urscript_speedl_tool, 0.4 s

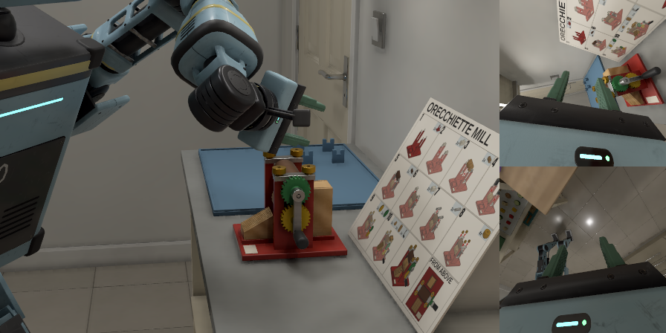R -332 289 727, -1 100 -1, -44 -1 -90, 61. L 91 275 1172, 63 33 70, -40 91 -7, 50. Base. Camera 543, 0 28 96, 100 1 0

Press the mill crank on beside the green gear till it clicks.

halt
